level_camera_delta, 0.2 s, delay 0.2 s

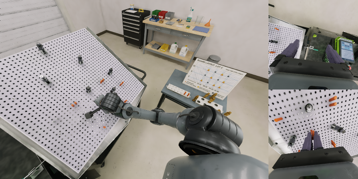R -208 490 259, -53 77 36, -62 -64 46, 10. L -325 272 -187, 0 100 0, -51 0 -86, 94. Base. Head -60 52. Camera 1610, 0 79 61, 100 0 0

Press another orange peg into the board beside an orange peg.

R504561408493495492490 L500500500 B500500500 E501500
